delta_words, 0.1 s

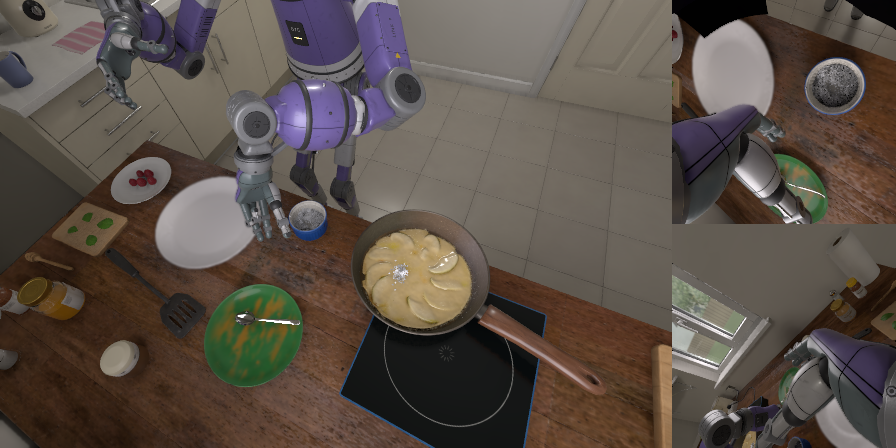R -393 313 553, 81 11 -58, -59 26 -76, 96, tips 15 -12 123, 21 106 124, 4 106 125, -13 107 122. L -168 518 310, 24 63 -74, 61 -69 -39, 96, tips 15 11 123, 24 -103 125, 6 -105 125, -10 -40 66. Camera 1508, -8 85 53, 100 9 0

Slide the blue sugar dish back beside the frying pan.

R right 0 L left 4 up 3 away 22 tipnear 3 ccw 12 tipleft 7t500501500i500498499m500499500r500500500
